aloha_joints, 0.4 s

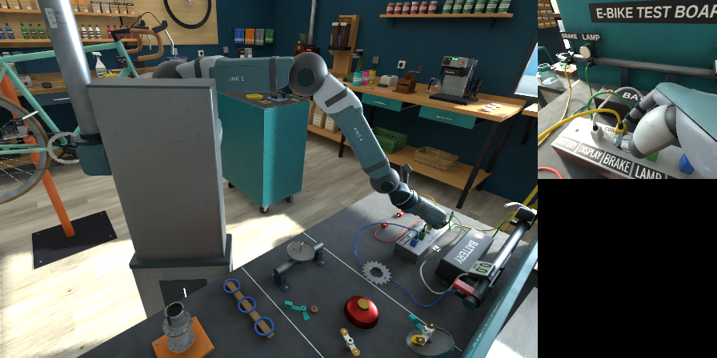R joints 103 77 67 -16 57, -72 -747 84, 40 -52 -75, -82 -58 -3, 3, tips 15 35 124, 17 61 125, 7 45 63. Torso joints 857. Base. Camera -698 -192 597, 87 -7 -49, -7 -100 2
[1.794, 1.346, 1.167, -0.276, 0.989, 0.03, 0.015, 0.035, 0.124, 0.017, 0.061, 0.125, 0.007, 0.045, 0.063, 0.857, 0.000, 0.000, 0.000]

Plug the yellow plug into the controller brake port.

[1.796, 1.355, 1.163, -0.282, 0.988, 0.00, 0.016, 0.044, 0.120, 0.017, 0.051, 0.122, 0.007, 0.044, 0.063, 0.857, 0.000, 0.000, -0.001]
